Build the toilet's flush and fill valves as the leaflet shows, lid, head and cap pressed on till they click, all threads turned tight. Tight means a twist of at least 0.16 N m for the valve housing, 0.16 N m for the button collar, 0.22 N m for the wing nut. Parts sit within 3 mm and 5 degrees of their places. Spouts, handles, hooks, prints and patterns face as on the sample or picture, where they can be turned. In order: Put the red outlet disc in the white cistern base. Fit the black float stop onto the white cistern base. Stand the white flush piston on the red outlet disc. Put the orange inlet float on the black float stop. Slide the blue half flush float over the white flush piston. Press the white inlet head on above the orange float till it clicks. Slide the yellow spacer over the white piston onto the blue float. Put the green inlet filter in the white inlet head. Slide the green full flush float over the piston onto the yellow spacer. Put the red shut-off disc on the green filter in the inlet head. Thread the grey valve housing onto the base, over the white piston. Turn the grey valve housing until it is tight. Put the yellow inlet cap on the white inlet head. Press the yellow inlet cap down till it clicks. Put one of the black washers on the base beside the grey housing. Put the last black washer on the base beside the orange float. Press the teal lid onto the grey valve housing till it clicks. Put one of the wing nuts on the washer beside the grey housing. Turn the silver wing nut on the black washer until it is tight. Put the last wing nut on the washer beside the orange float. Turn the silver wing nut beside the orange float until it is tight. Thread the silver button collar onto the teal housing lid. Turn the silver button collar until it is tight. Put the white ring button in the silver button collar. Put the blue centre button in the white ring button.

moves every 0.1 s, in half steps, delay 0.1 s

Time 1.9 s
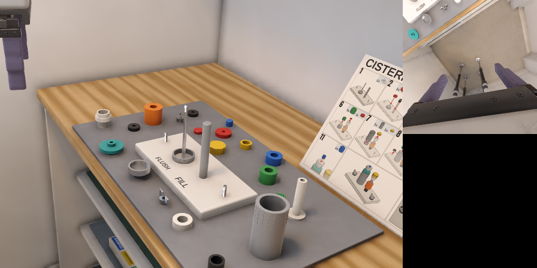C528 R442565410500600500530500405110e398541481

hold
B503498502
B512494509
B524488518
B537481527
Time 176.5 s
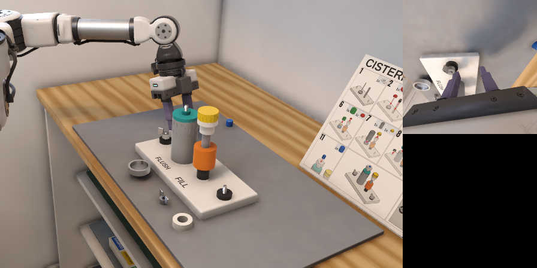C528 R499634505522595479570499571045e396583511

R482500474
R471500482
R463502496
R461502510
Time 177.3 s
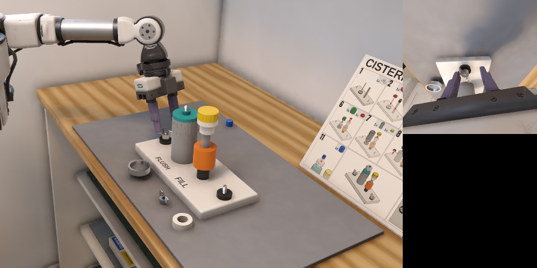C528 R489634507523595479570499572046e387584509

R520500525
R529502518
R537500502
R537500490
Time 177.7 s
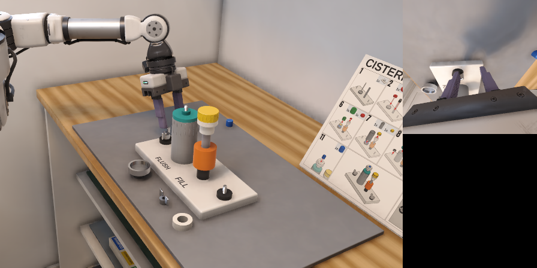C528 R494634510522595479570500572045e392583510

R533500475
R523500468
R514502476
R504500489
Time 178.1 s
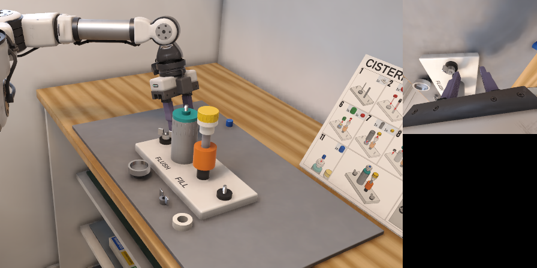C528 R499634505522595479570499571045e396583511

hold
hold
R496500486
R490500475
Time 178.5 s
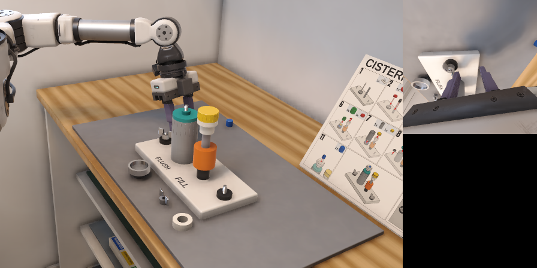C528 R499634505523595479570499572045e396583511

R480500473
R471500482
R465500495
R463502510
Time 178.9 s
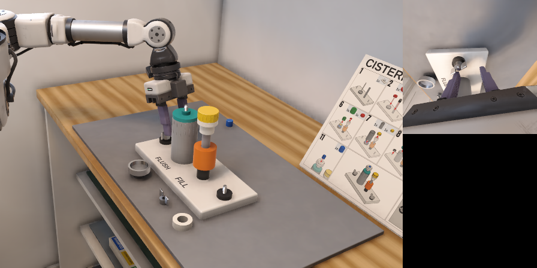C528 R494634501523595479570499572045e391583510

R467502525
R473502535
R490500538
R505500536
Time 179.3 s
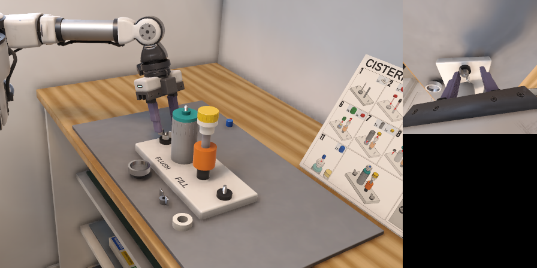C528 R489634507523595479570499572046e387584509

R520500527
R529502518
R535502503
R537500488
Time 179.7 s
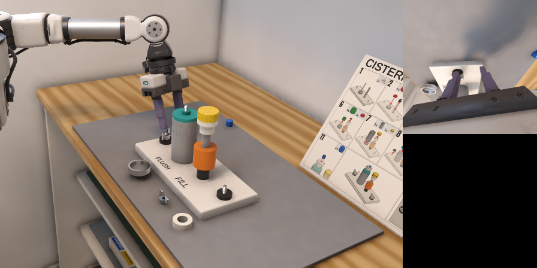C528 R494635510522595479570500572045e392583510

R533500475
R523500466
R508500462
R495500464
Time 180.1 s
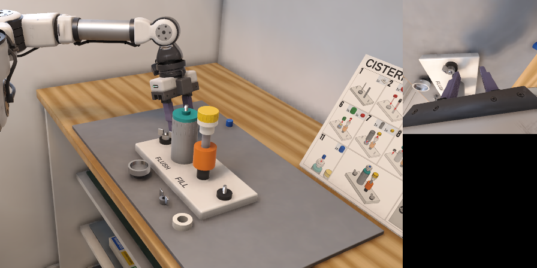C528 R499635505522595479570499571045e396583511

R482500474
R471500482
R463502496
R462502506498500500467
